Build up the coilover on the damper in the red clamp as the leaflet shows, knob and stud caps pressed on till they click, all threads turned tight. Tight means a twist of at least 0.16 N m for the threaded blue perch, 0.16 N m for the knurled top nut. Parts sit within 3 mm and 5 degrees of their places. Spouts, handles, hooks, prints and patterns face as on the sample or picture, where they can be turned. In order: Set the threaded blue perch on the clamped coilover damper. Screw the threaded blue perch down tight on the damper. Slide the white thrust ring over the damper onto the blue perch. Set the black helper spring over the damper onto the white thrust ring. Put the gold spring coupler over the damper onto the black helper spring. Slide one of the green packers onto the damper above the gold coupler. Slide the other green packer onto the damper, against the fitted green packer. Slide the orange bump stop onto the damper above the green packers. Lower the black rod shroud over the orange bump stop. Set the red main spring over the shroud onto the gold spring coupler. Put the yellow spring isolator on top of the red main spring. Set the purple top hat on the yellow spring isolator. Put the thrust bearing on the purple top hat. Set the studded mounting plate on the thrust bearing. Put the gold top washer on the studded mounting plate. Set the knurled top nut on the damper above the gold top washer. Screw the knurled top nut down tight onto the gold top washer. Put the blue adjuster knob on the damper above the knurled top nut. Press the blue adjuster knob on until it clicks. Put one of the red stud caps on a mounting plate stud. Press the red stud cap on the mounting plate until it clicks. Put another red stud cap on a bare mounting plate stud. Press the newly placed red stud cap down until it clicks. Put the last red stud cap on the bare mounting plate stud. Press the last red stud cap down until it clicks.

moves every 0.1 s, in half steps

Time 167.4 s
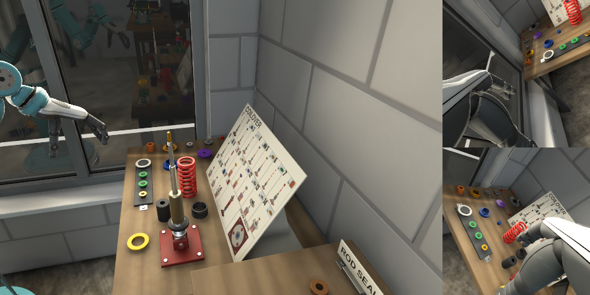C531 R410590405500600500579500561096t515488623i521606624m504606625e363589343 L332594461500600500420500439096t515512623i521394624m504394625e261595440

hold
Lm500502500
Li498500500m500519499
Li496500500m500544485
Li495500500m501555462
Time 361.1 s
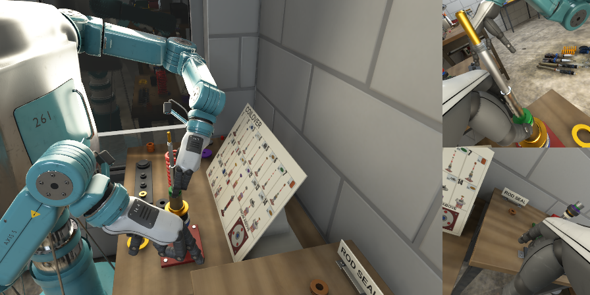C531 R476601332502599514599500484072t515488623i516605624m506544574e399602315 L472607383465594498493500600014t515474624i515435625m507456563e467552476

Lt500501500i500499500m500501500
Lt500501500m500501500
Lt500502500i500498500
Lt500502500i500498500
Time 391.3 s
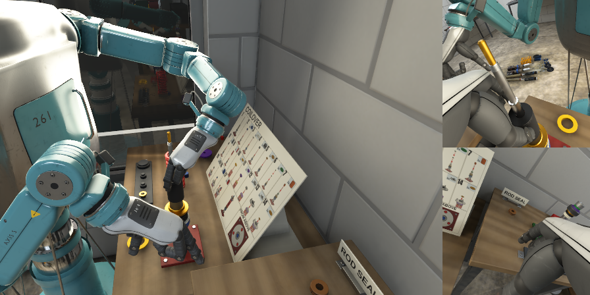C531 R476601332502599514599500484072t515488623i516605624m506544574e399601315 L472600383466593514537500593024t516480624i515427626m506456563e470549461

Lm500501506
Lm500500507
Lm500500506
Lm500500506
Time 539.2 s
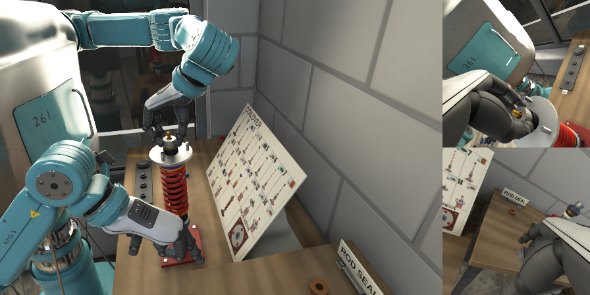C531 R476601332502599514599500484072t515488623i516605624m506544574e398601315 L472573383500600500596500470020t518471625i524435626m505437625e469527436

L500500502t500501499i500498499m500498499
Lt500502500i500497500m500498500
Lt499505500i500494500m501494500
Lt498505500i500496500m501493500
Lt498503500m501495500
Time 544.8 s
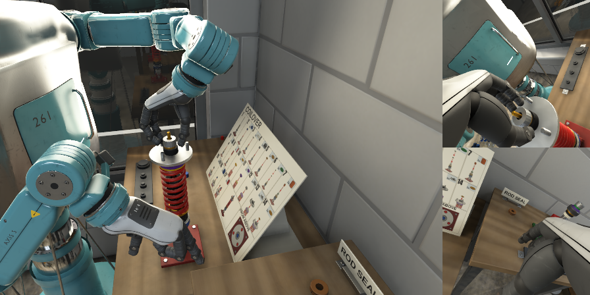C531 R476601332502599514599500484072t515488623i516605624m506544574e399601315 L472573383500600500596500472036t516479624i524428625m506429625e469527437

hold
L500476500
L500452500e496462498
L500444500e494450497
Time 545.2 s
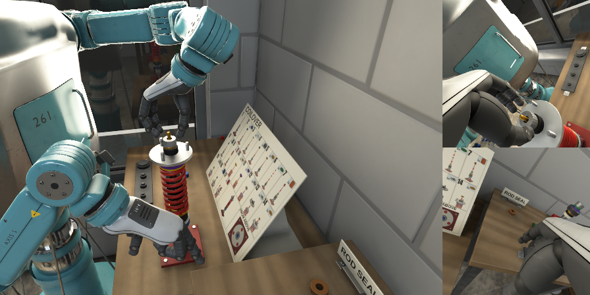C531 R476601332502599514599500484072t515488623i516605624m506544574e399601315 L472567383500600500596500472035t515478624i524428625m506429625e469523437

L500454500e494460497
L500474500
L500490500
hold
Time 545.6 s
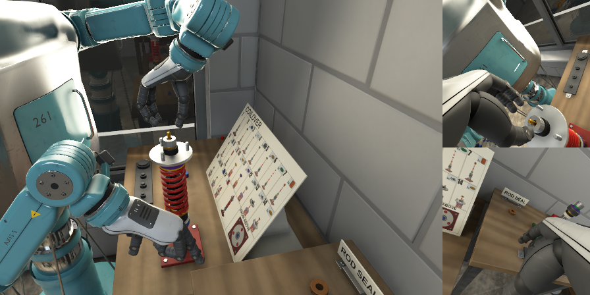C531 R476601332502599514599500484072t515488623i516605624m506544574e399602315 L472562383500600500596500472035t515478624i524428625m506429625e468518437

L500500500
hold
Lt500501501i500499501
Lt500508502i499490502m500508496
Lt500520501i496478501m499524477
Lt500528499i494472498m500525462
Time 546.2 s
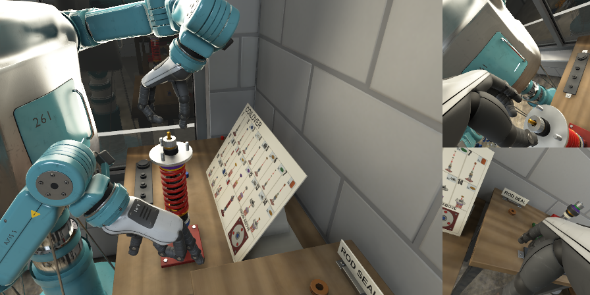C531 R476601332502599514599500484072t515488623i516605624m506544574e399602315 L472562383500600500596500472047t515491626i522412627m506447610e468518437

Lt500525497i494477496m500515462
Lt500516497i497488497m501505477
Lt500507498i497496499m501503490
Lm500501494
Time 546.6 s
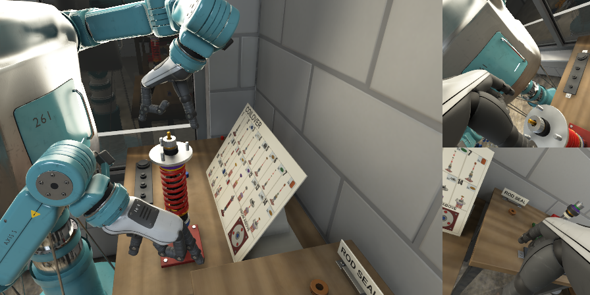C531 R476601332502599514599500484072t515488623i516605624m506544574e399602315 L472562383500600500596500472071t515512623i516394624m506457579e468518437

Lm500500495
hold
L499506510500496500500t500490501i500505501
L497516528498490500500t500484501i500510501
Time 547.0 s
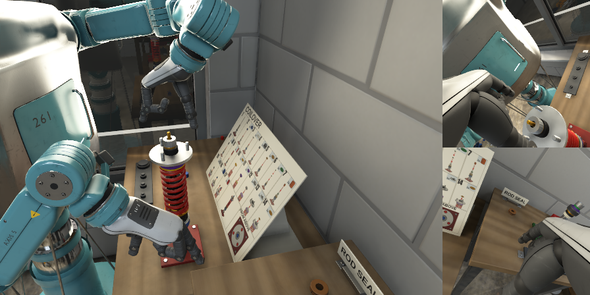C531 R476601332502599514599500484072t515488623i516605624m506544574e399602315 L471563385500600500597500474064t515507624i515398625m506457575e468518438

L494530551496482500500t500485501i500512501
L490542572494476501500t500487500i500513500e518520605
L489550584496472502500t500487500i500513500e509524618
L490554588496470502500t500486500i500513500e499526619
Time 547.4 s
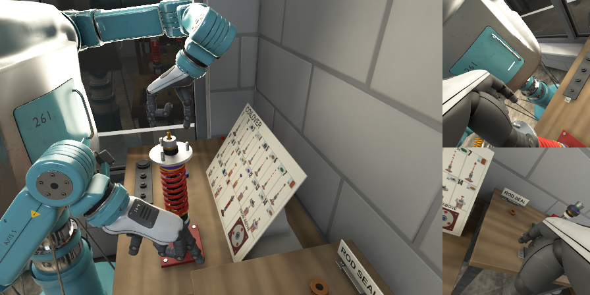C531 R476601332502599514599500485072t515488623i516605624m506544574e399601315 L470571398500600497599499489041t515491624i515413625m506457575e471522458

L491560585498470502500t500487500i500513500
L493564581500470500500t500495500i500508500
L498570575506472501500t500495499i500507499m500500499
L502576568510474503500t500502500i500501500m500499500e481530563
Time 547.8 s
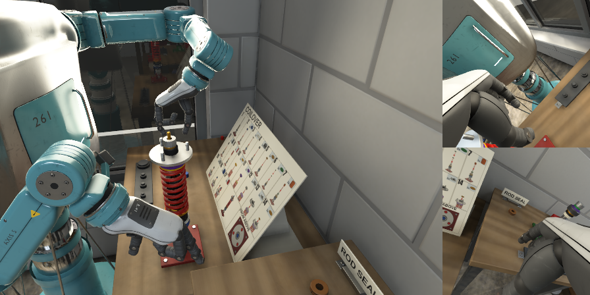C531 R476601333502599514599500485072t515488623i516605624m506544574e399601315 L469584415501600497599500511024t515480624i516426625m506457574e468530480

L505582562512478503500t500498500i500503500m500499500e485528544
L508584557514480502500t500493499i500507499m500500499e487532530
L508586557514484502500t501480496i502520496m500500497e489536523
L507584560512488503500t500499500i500501500m500501500e487534524
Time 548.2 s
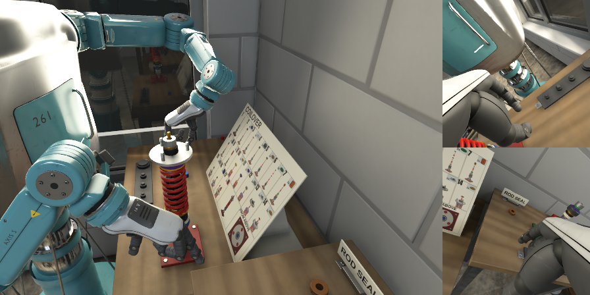C531 R476601332502599514599500484072t515488623i516605624m506544574e399601315 L470604430498600508596500527006t516469622i517439623m506456572e465536487

L503582564t500506501i499494501m500500502e483534528
L500578568m500500502e478530535
L496576573496502498500i499496501e472528541
L492572575492506497500
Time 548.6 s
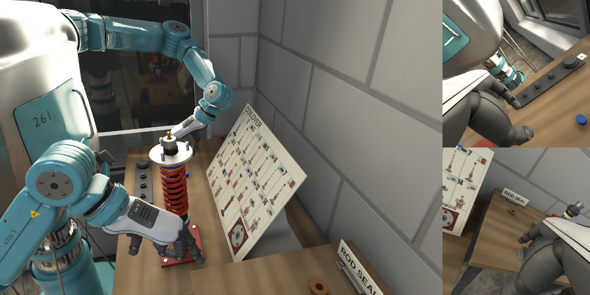C531 R476601332502599514599500484072t515488623i516605624m506544574e399601315 L470619442497600509596500528020t515478624i515429625m506456574e461543495

L490568576492508497500
L490564574492508497500
L493554561492508497500
L495540545494506497500
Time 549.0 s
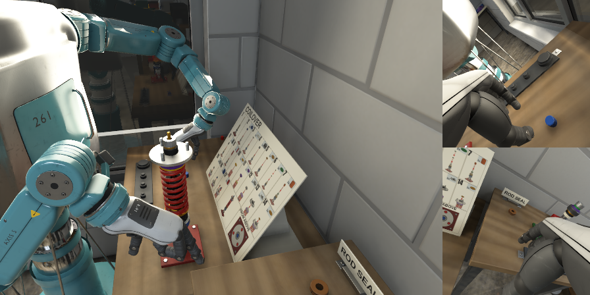C531 R476601332502599514599500484072t515488623i516605624m506544574e399601315 L468634458500600501598500522021t515478624i515429625m506456574e454548503

L497524527496504498500
L497510512
hold
hold
hold
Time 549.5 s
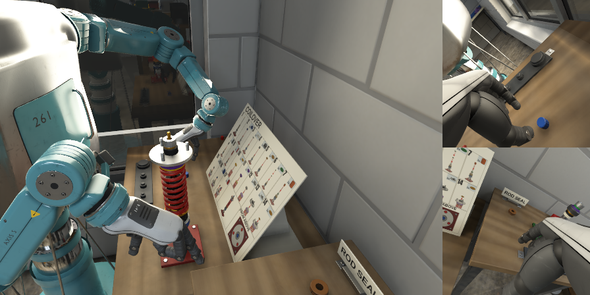C531 R476601332502599514599500484072t515488623i516605624m506544574e399601315 L468636461500600500598500520021t515478624i515429625m506456574e452550504

L498520502
L494540505
L494550505e503520488
L496548504e504518485
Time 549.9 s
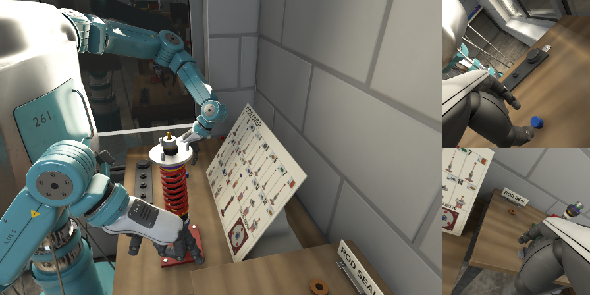C531 R476601332502599514599500484072t515488623i516605624m506544574e399601315 L467643462500600500598500520021t515478624i515429625m506456574e453553503

L498540502
L496536502
L498532500
L500528500
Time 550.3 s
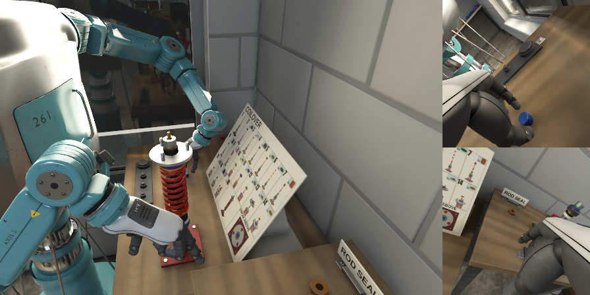C531 R476601332502599514599500484072t515488623i516605624m506544574e399601315 L466651462500600500598500520021t515478624i515429625m506456574e453557500

L502516500
L500506500
hold
Lt500498500i500503500
Lt500496500i500505500
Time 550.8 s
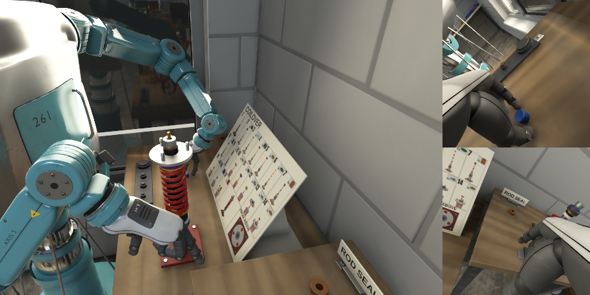C531 R476601332502599514599500484072t515488623i516605624m506544574e399601315 L467653462500600500598500520020t515478624i515429625m506456574e453558499

Li500505500
Lt500496501i500506500
Li500506500
Lt500496500i501506500
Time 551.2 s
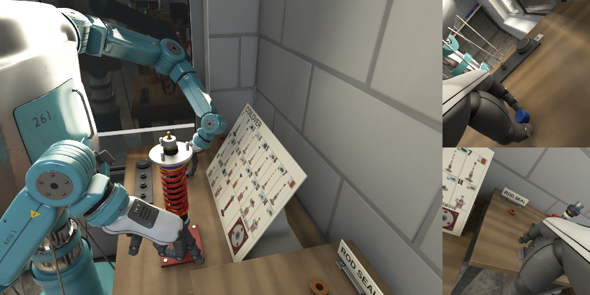C531 R476601332502599514599500484072t515488623i516605624m506544574e399601315 L466653462500600500598500520013t515473625i515435626m506456574e453558499

Lt500494500i501507500
Li501507500
Lt500498500i501507500
Lt500495498i501508497m500500499
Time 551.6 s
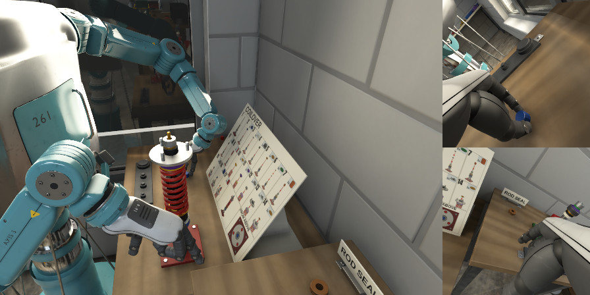C531 R476601332502599514599500484072t515488623i516605624m506544574e399601315 L466652462500600500598500520008t515470625i516439627m506456574e453558499

Lt501488496i502513495m500500497
Lt501482494i502516493
Li502515494m500500497
Li503516494m500500497
